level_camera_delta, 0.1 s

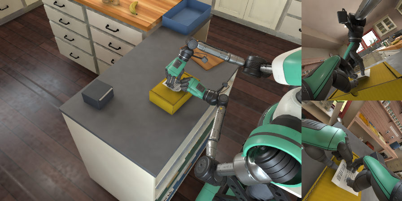R 120 925 908, -4 100 5, -71 0 -71, 22, tips 16 31 123, 23 69 124, 6 68 124, -10 40 63, -21 40 56. L 153 906 877, -63 59 50, 55 80 -25, 14, tips 16 -24 124, 16 -61 126, 7 -43 69, -10 -41 60, -22 -40 55. Base. Camera 1871, 0 76 65, 100 0 0

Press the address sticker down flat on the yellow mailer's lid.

R501509503501500498515t499490502i501504501m500504501r500500503l500500503 L505501497496500495503t499502500i500498499m500500502r500501505l501501503 B500500500
